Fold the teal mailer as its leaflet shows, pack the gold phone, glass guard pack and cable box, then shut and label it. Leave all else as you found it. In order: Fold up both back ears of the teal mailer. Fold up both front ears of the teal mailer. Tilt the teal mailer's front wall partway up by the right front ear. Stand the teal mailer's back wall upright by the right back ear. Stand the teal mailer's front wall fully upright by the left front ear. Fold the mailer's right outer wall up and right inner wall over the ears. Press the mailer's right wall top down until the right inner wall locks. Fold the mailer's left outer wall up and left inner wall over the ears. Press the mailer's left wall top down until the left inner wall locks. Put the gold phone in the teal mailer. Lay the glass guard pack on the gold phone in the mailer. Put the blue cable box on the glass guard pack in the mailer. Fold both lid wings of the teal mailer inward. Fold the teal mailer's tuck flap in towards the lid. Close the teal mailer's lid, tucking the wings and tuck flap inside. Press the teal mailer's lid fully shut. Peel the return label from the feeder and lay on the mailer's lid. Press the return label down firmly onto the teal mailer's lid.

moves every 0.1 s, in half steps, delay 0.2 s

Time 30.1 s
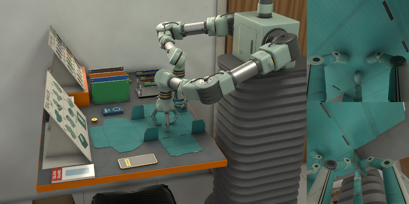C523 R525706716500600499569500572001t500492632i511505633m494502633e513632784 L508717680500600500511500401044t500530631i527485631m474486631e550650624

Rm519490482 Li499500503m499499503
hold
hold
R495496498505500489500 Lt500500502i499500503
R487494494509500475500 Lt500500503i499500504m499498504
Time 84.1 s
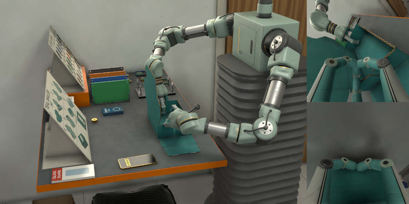C523 R505716710515595472594478473008t500489628i506502625m485509631e517640791 L515696663476532592588548506000t500503632i507495633m496494633e599682597

hold
hold
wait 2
R504498495516498503500t500513491i485493487m523486478
R504500495532498506500t500514490i484492486m524485477
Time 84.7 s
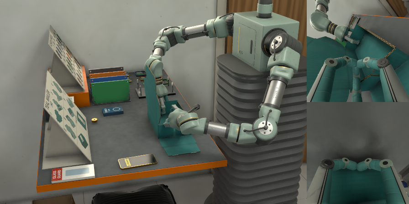C523 R504716711515595472594478473007t500490629i506502626m485510632e517640791 L515696663476532592588548506000t500503632i507495633m496494633e599682597

R505502494548498511500t500516489i483491485m525484476
R503504493552500512500t500516490
R502508495550500511500
R502514495542500510500
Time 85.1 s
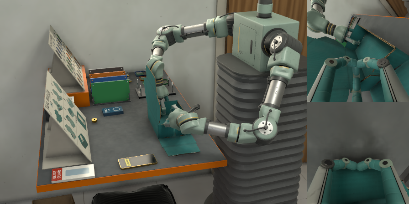C523 R504716711512599489595486471006t500490629i506502627m486509631e514637784 L515696663476532592588548506000t500503632i506495633m496494633e599682597

R503516497530500507500
Ri482492483m524485479
R503516499
hold
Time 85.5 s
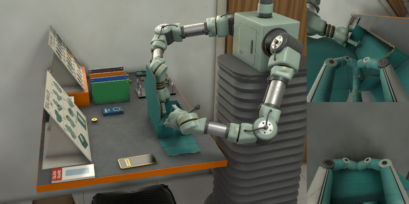C523 R504716711506599510595497468006t500490629i507501628m486509630e511632771 L515696663476532592588548506000t500503632i506495633m496494633e598682597

R503516499503498499500
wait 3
L504494500t500489489i481512482m515512483
L508472506501500503500t500504497i496503493m501504493
L527446532494504517500t500521500i514493499m483493499
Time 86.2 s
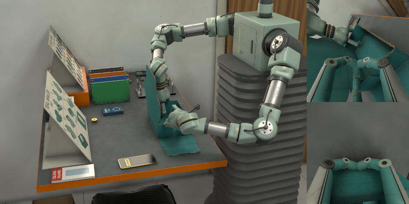C523 R504716711506599511595498468006t500490629i507501628m486509630e511632769 L515696663476532592588548506000t500503632i506495633m496494633e598682597

L547426565485512537500t500523502i521488501m477489501
L564428597475520557500t500522504
L566440617468528571500t500512502e493506510
L553460627463534582500i505497500
